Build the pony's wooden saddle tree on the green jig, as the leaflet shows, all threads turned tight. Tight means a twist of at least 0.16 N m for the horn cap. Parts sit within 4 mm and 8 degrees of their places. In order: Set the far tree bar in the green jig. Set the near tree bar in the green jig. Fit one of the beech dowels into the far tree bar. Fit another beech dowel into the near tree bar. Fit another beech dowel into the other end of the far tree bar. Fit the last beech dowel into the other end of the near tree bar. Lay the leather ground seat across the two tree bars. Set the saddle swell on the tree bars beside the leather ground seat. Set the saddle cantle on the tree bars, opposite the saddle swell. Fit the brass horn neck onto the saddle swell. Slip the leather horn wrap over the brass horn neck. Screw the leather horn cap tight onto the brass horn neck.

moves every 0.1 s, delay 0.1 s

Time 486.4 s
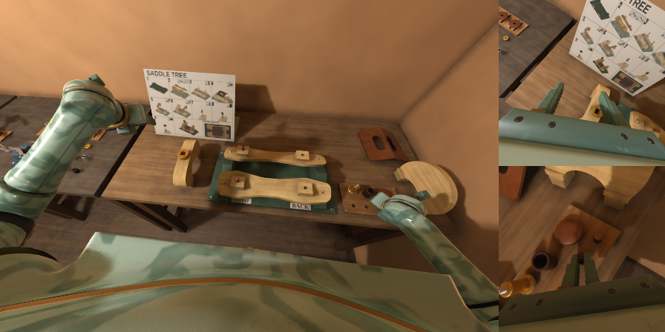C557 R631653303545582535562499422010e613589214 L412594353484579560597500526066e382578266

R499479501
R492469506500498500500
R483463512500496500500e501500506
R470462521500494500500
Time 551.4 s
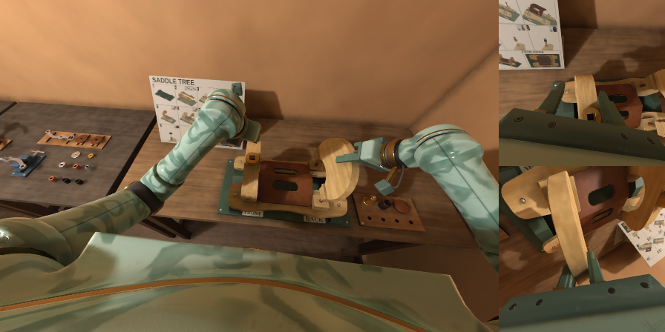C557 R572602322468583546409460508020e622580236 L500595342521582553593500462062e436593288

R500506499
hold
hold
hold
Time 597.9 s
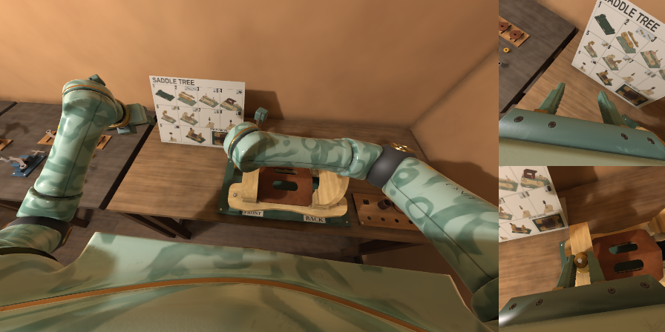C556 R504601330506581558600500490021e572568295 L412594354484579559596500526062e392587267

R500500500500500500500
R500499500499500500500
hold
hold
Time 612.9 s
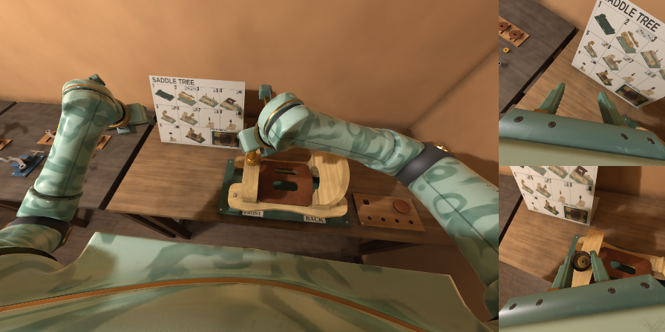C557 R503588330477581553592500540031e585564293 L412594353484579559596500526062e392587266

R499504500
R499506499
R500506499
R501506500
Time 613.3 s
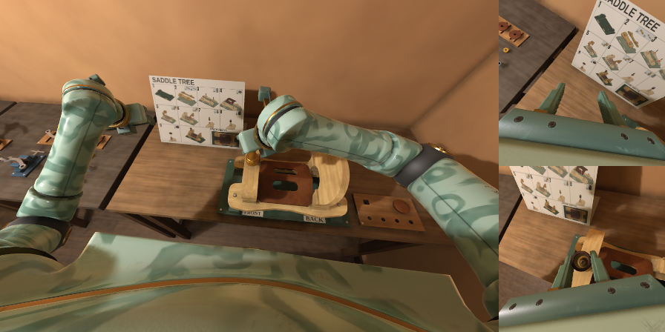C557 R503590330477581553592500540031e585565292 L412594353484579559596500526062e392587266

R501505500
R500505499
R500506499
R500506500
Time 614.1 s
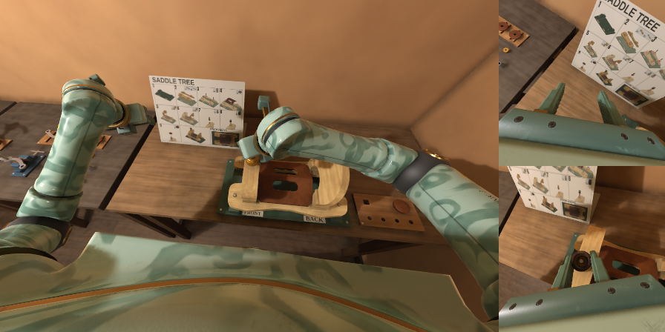C557 R503595330477581553592500540031e585568291 L412594353484579559596500526062e392587266

R500505499e500507495
R500506500e500507495
R500506500
R501506499
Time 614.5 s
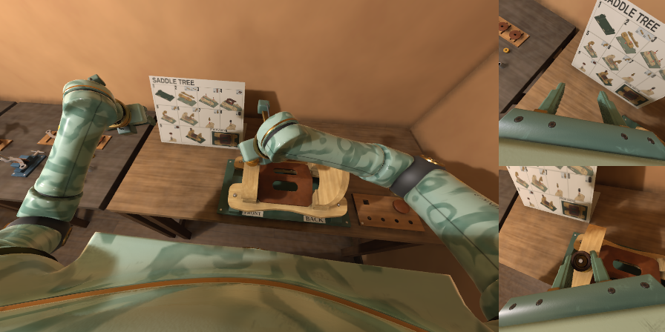C557 R503598330477581553592500540031e585571289 L412594353484579559596500526062e392587266

R501505499
R500505500
R500506500
R500504499
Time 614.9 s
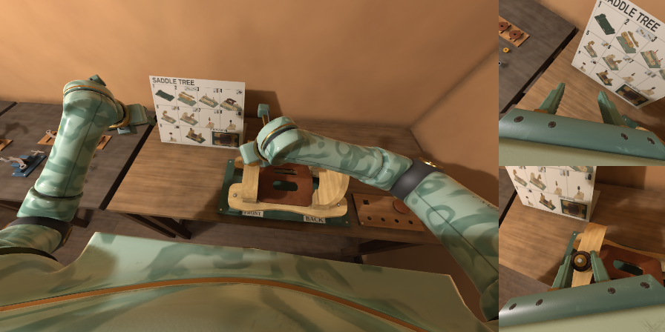C557 R503600330477581553592500540031e585572288 L412594353484579559596500526062e392587266

R500504499
hold
R500500500500500500500
hold
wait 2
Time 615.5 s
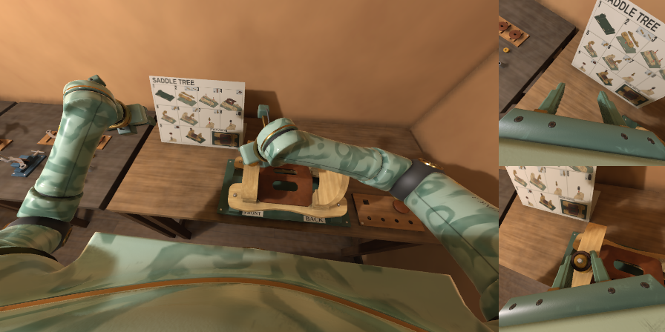C557 R503601330477581554592500540031e585572288 L412594353484579559596500526062e392587266

hold
hold
R500500499500500500515
hold
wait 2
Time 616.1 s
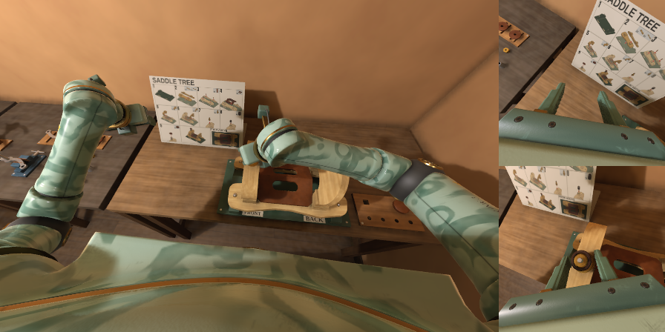C557 R503601330477581554592500540046e585572288 L412594353484579559596500526062e392587266

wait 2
R500490500
R502480500
R510469498499502500500
R521465496497504499500
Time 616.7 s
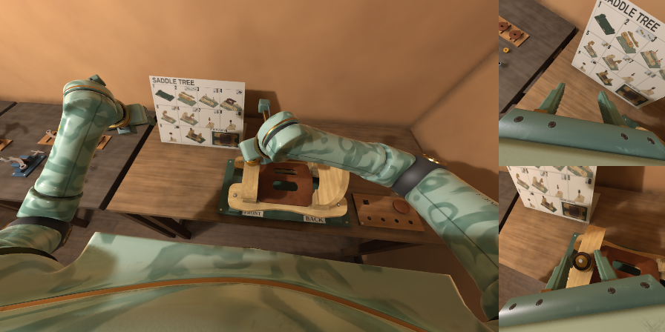C557 R504595330477581554592500540046e585570290 L412594353484579559596500526062e392587266

R538468494495508498500
R553475493494511498500
R561485491493512498500
R564493490492513498500e546482478
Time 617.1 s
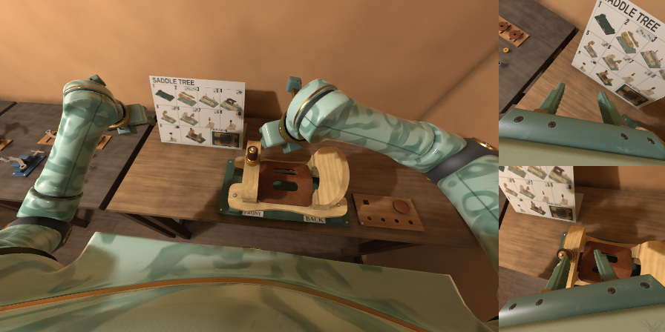C557 R521583327484585551596501528046e595559291 L413594353484579559596500526062e392587266

R565500489492513498500e545488471
R565504489492513498500e543489466
R565508489492513498500e541491461
R565511489492513499500
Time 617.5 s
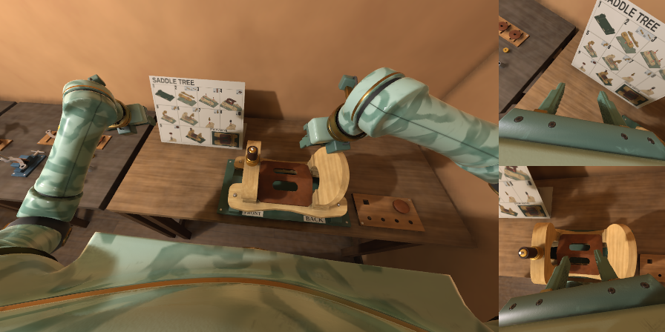C557 R547583323495590543599501511046e614553279 L412594353484579559596500526062e392588266

R564514489492513499500
R562515489492513499539
R561517489492513500500
R561518490492513501500
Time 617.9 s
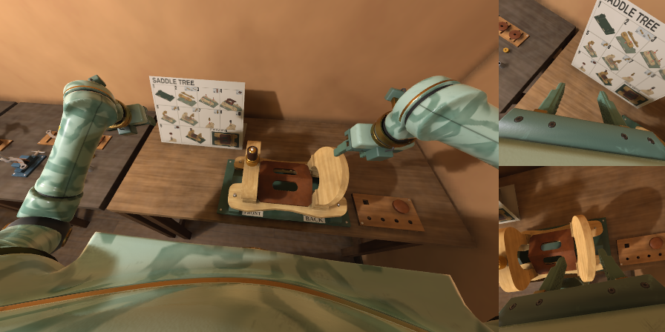C557 R573589318502594533600500492075e628550261 L412594353484579559596500526062e392588266

R560520490492512501500
R559521489493512501500
R558523489493512501500
R557524490493512501500
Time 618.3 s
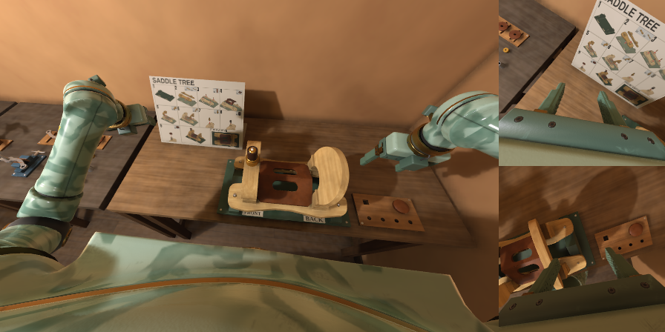C557 R598598313505598522597501474085e636546244 L412594353484579559596500526062e392588266

R555526490493511501500
R554528490494511502500
R553531490494511502500
R552533491494511502500
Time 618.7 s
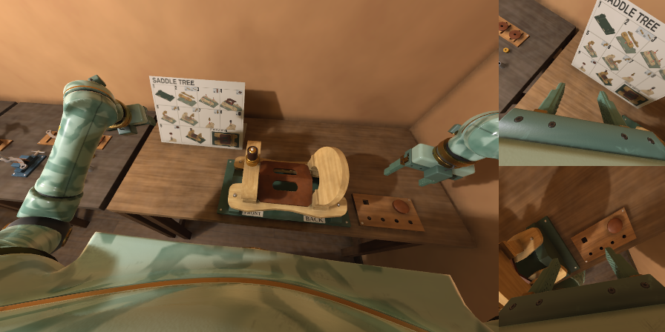C557 R622609309505599511591500459085e638543235 L412594353484579559596500526062e392588266

R549536491495511502500
R546540492495510502500
R540545493496508502500
R534548494497507502500
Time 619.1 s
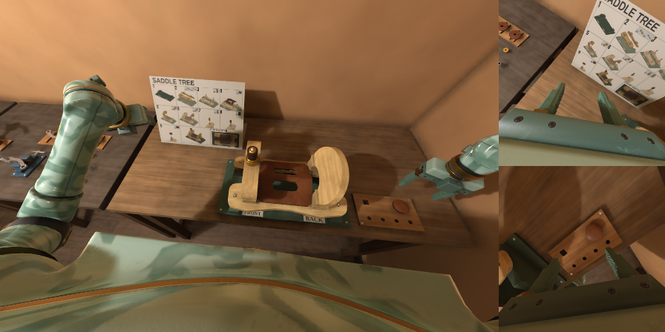C557 R642625305502600502584500446085e637546235 L412594353484579559596500526062e392588266

R522544496498505501500
R511536498499503500500
R503524500
R499513501
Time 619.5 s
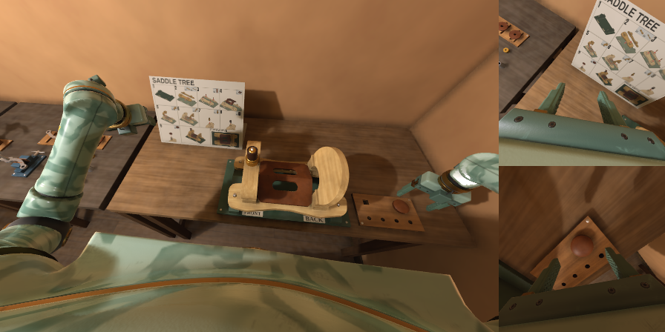C557 R651642303500600499580500441085e634555240 L412594353484579559596500526062e392587266

R498506501
R499503500
hold
hold
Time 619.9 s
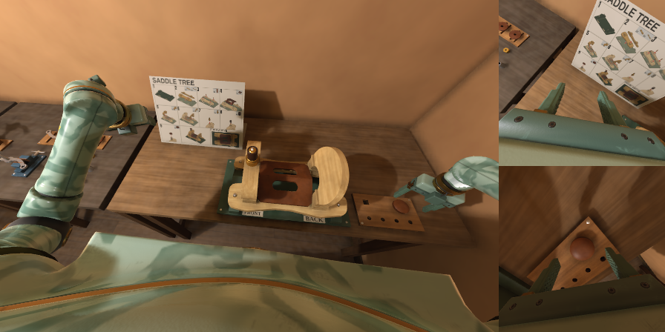C557 R650645304500600499581499441085e633558242 L412594353484579559596500526062e392588266

hold
hold
R499509499
R500518499
R500521499
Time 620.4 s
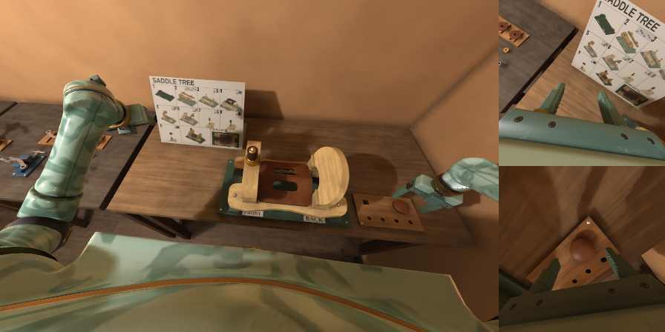C557 R650647304500600500581500441085e633558242 L412594353484579559596500526062e392588266

R500519500
R499515499
R499511500
R501506500
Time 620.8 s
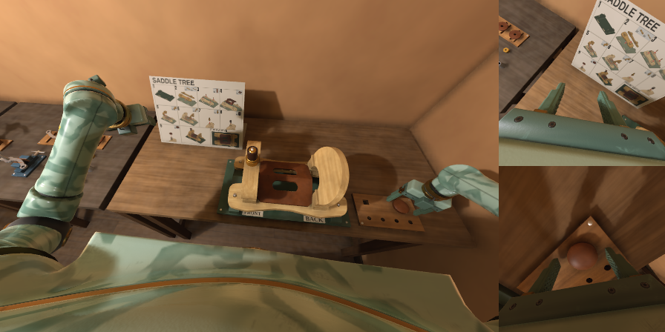C557 R650655303500600499581500441085e630563244 L412594353484579559596500526062e392588266

R500504500
hold
hold
R500499500500500500460
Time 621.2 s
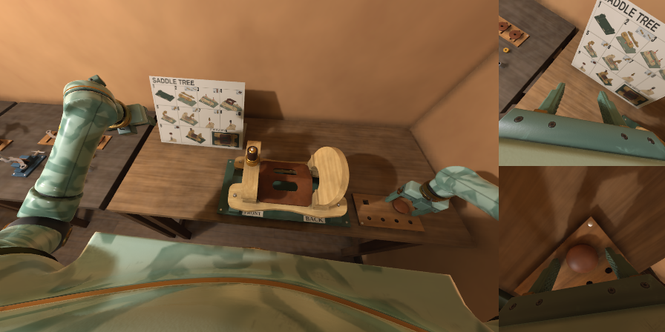C557 R650656303500600500581500441085e629564245 L412594353484579559596500526062e392588266

R500499500500500500460
R500500500500500500460
R500500500500500500490
R500500499500500500490
R500500499500500500490
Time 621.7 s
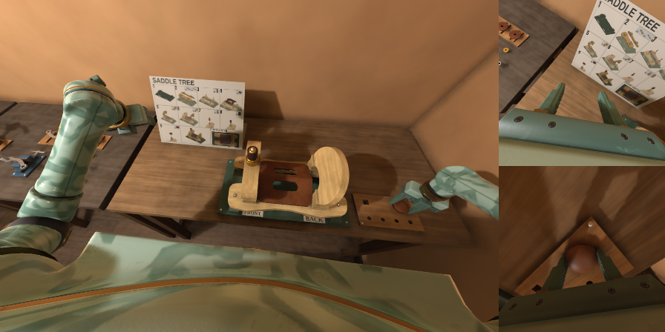C557 R650656303500600499581499441055e629565245 L412594353484579559596500526062e392588266

hold
R500500500
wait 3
R500490500
R499478500
R494466500500497500500
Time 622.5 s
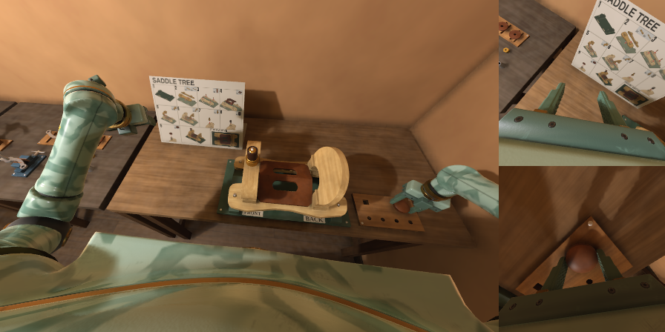C557 R650654303501600499581499441055e630564244 L412594353484579559596500526062e392588266

R486457502500494500500
R475451504500490500500
R465449505500486501500
R458451506499483501500
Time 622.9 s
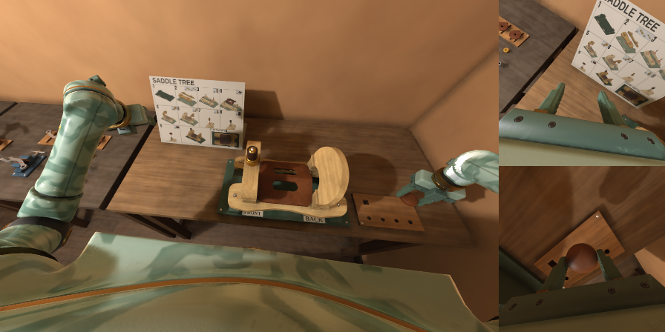C557 R643636305501600500586499450055e635554239 L412594353484579559596500526062e392588266

R454454507499481501500
R450457507499480501500
R448460508499479501500e500493510
R446462508500478501500
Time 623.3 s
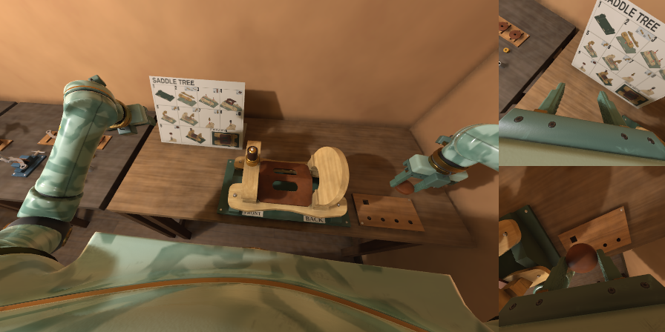C557 R624617308501600500597499475055e636548238 L412594353484579559596500526062e392587266

R445464509500477500500
R444466509499477500500
R443467509499476500500
R442469509500476501500
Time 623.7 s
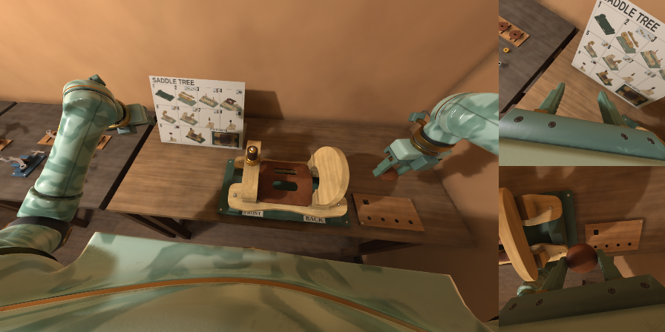C557 R601602312501600500600499507055e635547246 L412594353484579559596500526062e392587266

R441470509500476501500
R441472509500476500500
R440473509500476500500
R440475509499476500500
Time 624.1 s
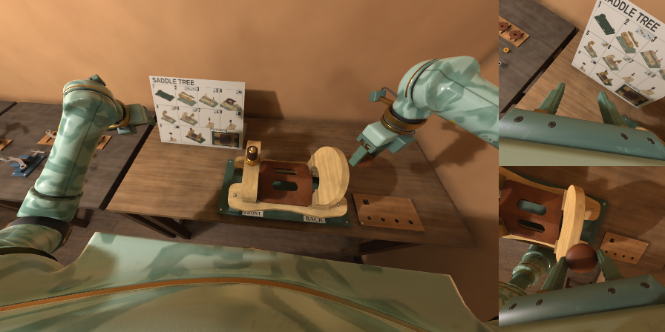C557 R577590316501600500591499541055e628548263 L412594353484579559596500526062e392587266

R439476509499475500500
R439479509500475501500
R438481509501475501500
R438484509500475501500
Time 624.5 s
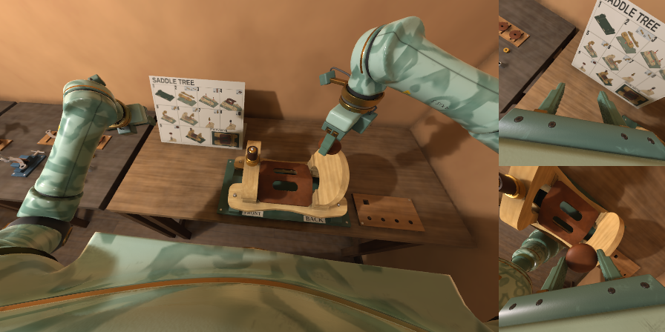C557 R551581320501600500571500571055e613543283 L412594353484579559596500527062e392587266

R437486510500474501500
R436490510500474501500
R436497509501474501500e441507523
R438509509501475501500e439519516
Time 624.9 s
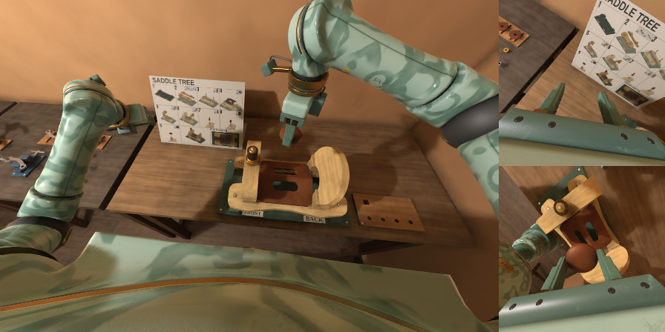C557 R525576324501600499540500592055e592540297 L412594353484579559596500527062e392587266

R444520508501477501500
R462529506501484501500
R481531503501492501500
R494523501
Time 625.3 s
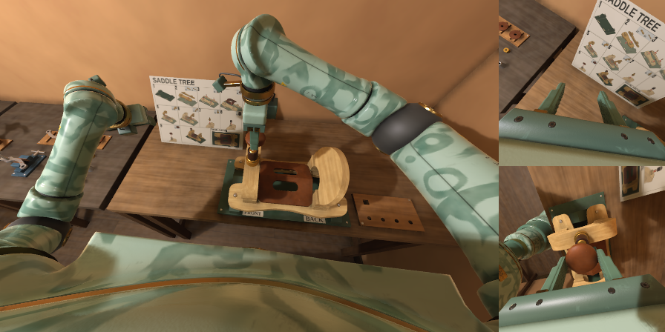C557 R505585327501600500512500599055e570549302 L413594353484579559596500526062e392588266

R500513500
R501506500500500500500
R500504500
hold
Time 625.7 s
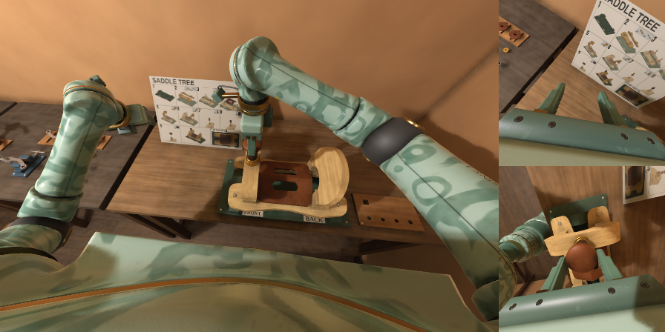C557 R504590328500600500511500599055e567556300 L412594353484579559596500526062e392588266

R501501500
hold
hold
R500500499
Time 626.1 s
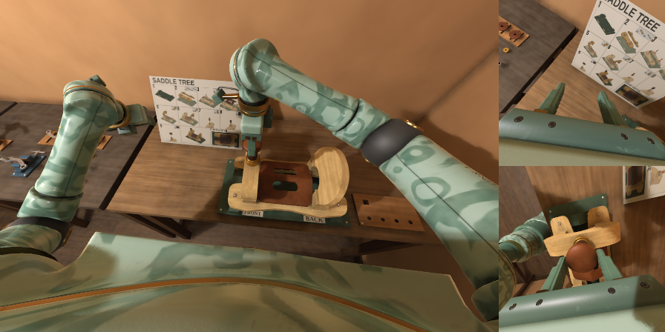C557 R504591328501600500511500599055e567556300 L412594353484579559596500526062e392588266

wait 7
R501501500
R501503500
R501505500
R500506500
R500506500
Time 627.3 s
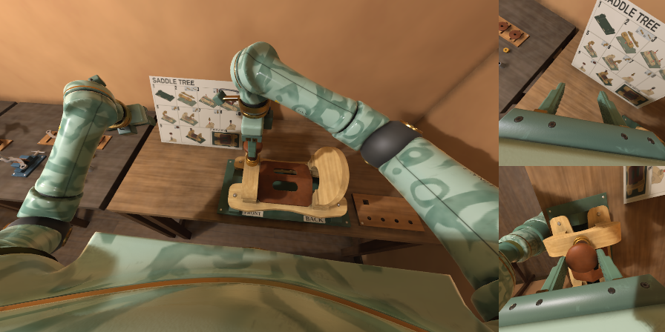C557 R504592328501600500511500599055e567557300 L412594353484579559596500526062e392588266

R500504499
hold
hold
R501500500500523500505e502495502
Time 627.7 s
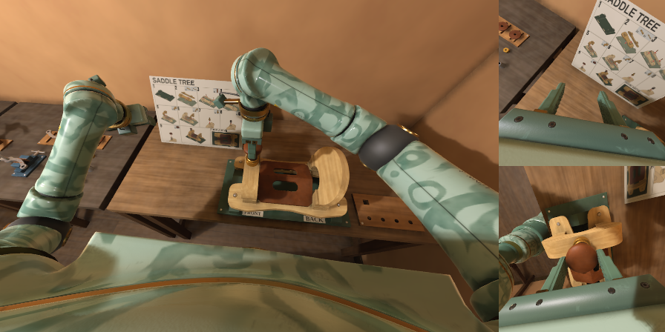C557 R504594328500600500511500599055e567559299 L413594353484579559596500526062e392588266

R501500500500545500500
R501500500500556500500
R501500500500556500500e506485504
R501500500500556500500
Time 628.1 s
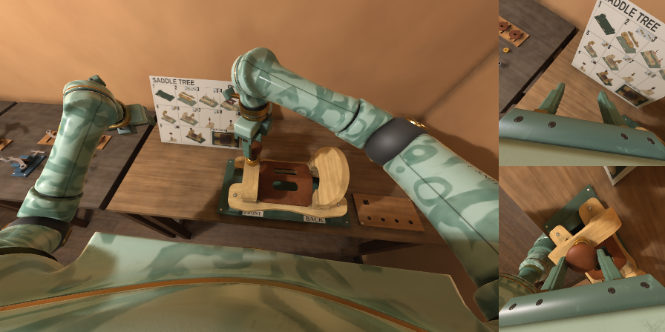C557 R504594328500600500559500581055e569555300 L413594353484579559596500526062e392587266

R501500500500556499500
R501500500500557499500
R501500500500557499500
R501500500501557499500e502485502
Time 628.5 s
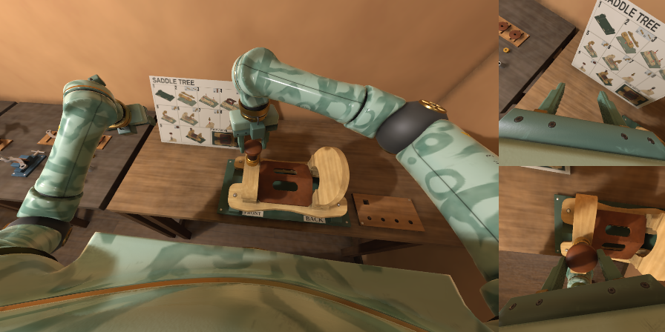C557 R504594328500600500597500523055e571548302 L413594353484579559596500526062e392587266

R501500500501556499500
R501500500500556499500
R501500499500557500500
R501500499500557500500
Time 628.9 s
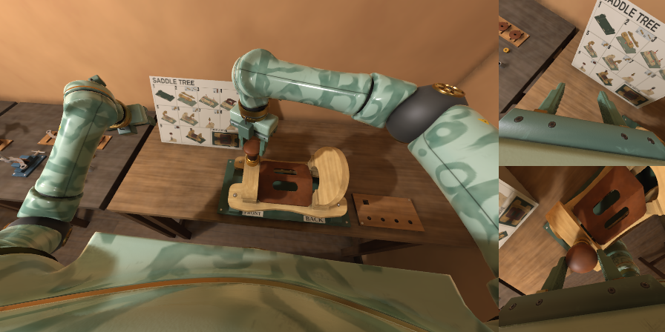C557 R504594328500600500577500436055e572541303 L413594354484579559596500526062e392588266

R501500499500557500500
R501500499500557500500
R501501499500557500500
R501501499500556500500
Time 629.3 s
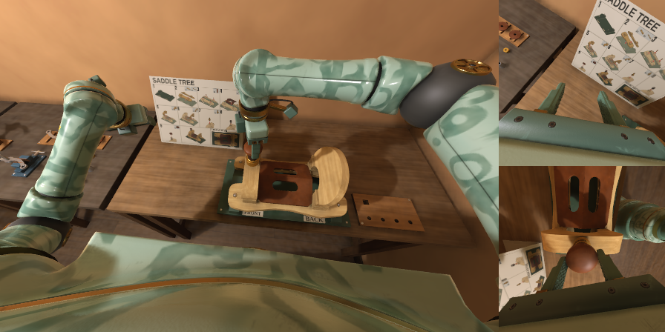C557 R504594328500600501505500400055e572533303 L413594353484579559596500526062e392588266

R501501499500556500500
R501501499500556499500
R501501500500557499500
R501501500500557500500
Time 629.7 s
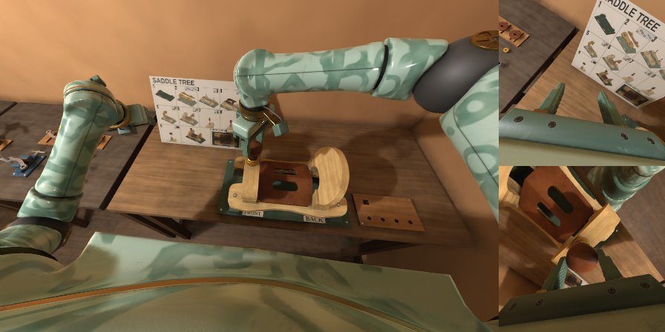C557 R504594328500600500431500427055e571525303 L413594353484579559596500526062e392588266

R501501499500556500500
R501501499500557499500
R501501499500557499500
R501501499500557499500
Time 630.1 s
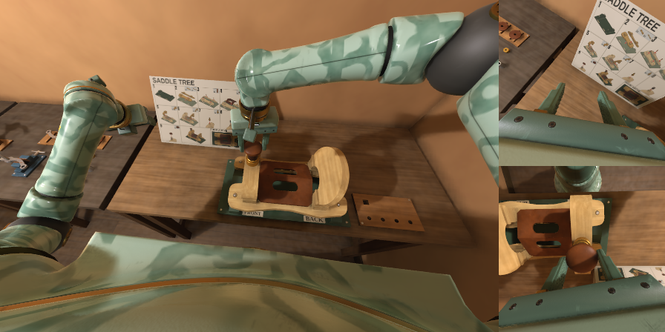C557 R504594328500600500400500501055e568518302 L412594353484579559596500526062e392588266

R501501499500552499500
R501501499500533499500
R501501499500513499500e498500500
hold
